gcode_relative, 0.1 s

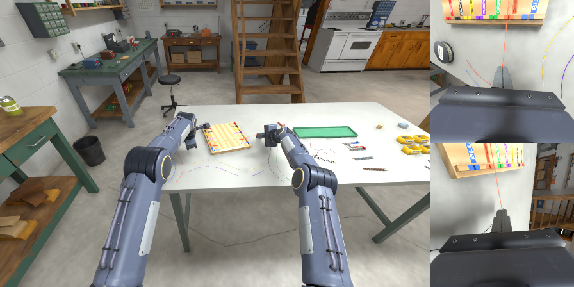R 871 -232 41, 81 23 -55, 54 10 84, 0. L 759 146 46, 41 3 -91, -87 -27 -41, 0. Camera 61 2 627, 78 2 -63, 3 -100 0

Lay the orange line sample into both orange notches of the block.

T1 G91 G1 X-0.3 Y0.8 Z-2.2 A0.0 B0.0 C0.0 S3.9
T2 G91 G1 X0.5 Y0.7 Z-2.8 A0.0 B0.0 C0.0 S3.8
